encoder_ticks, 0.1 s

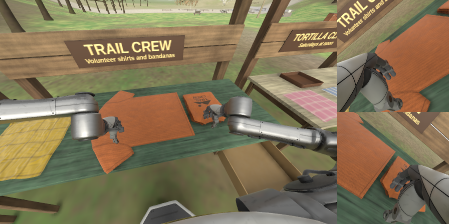R joints 14 75 -34 141 33 -72 67, 498 -336 944, 0 0 -100, 100 0 0, 56, tips 13 15 134, 25 87 135, 6 88 135, -11 88 131. L joints 75 63 -76 132 -132 80 -90, 497 160 967, 0 0 -100, -100 0 0, 57, tips 13 -14 134, 25 -87 135, 6 -87 135, -11 -88 131. Torso joints 746. Base. Head -12 45. Camera 134 -18 1447, 69 -15 -71, -21 -98 0
2213,2905,1664,3650,2421,1227,2811,56,13,15,134,25,87,135,6,88,135,-11,88,131,2904,2769,1178,3546,550,2955,1026,57,13,-14,134,25,-87,135,6,-87,135,-11,-88,131,746,0,0,2048,1911,2560

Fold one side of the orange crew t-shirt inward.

2253,2832,1612,3626,2375,1185,2811,56,13,15,134,25,87,135,6,88,135,-11,89,131,2860,2803,1159,3580,499,2935,1037,57,12,-14,134,25,-88,135,6,-87,135,-11,-88,131,746,0,0,2048,1910,2560
